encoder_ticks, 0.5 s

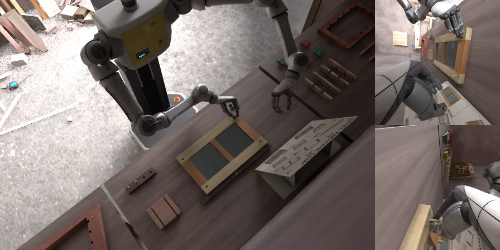R joints 48 10 -91 90 -21 -56 28, 548 193 45, 78 -6 -62, 14 99 8, 1, tips 17 39 134, 17 63 136, 7 49 68, -11 47 61. L joints 71 70 -106 76 5 42 9, 719 336 174, 66 -24 -71, 34 94 0, 30, tips 15 -27 134, 25 -73 135, 6 -74 135, -11 -74 131. Torso joints 787. Base. Camera 1029 -380 1388, -40 23 -89, 62 78 -8
2589,2166,1015,3071,1814,1412,2362,1,17,39,134,17,63,136,7,49,68,-11,47,61,2856,2845,838,2911,2107,2521,2146,30,15,-27,134,25,-73,135,6,-74,135,-11,-74,131,787,0,0,2048

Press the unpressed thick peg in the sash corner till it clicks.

2589,2165,1015,3071,1814,1412,2362,7,16,35,134,16,67,135,7,48,73,-11,45,66,2856,2845,838,2911,2107,2521,2146,31,14,-26,134,25,-73,135,6,-74,135,-11,-75,131,787,0,0,2048
